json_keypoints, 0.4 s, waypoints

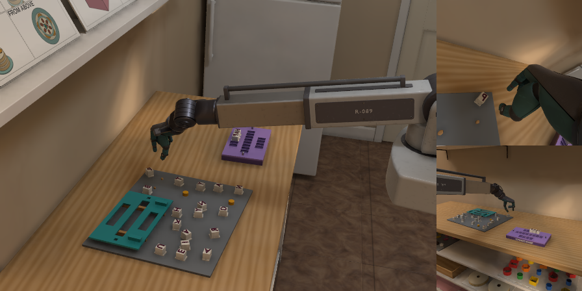R 852 69 880, 9 -6 -99, 83 -54 11, 16, tips 15 23 122, 16 71 123, 6 36 87, -9 31 78, -18 32 70. Base. Camera 109 1528 1753, 31 -83 -46, -93 -37 5
{"arm": {"points": [841.0, 76.1, 998.8, 837.1, 78.5, 877.5, 867.1, 58.9, 881.5], "thumb": [15.0, 22.7, 122.3], "index": [15.5, 71.5, 122.7], "middle": [6.4, 36.1, 86.7], "ring": [-8.9, 31.3, 78.5], "little": [-17.9, 31.9, 69.8]}, "base": [0.0, 0.0, 0.000]}

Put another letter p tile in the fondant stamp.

{"arm": {"points": [858.8, 112.8, 976.7, 856.6, 114.6, 855.5, 883.9, 93.4, 859.6], "thumb": [15.0, 22.8, 122.3], "index": [15.4, 71.5, 122.7], "middle": [6.3, 35.7, 86.8], "ring": [-9.0, 31.1, 77.8], "little": [-17.7, 32.0, 69.9]}}
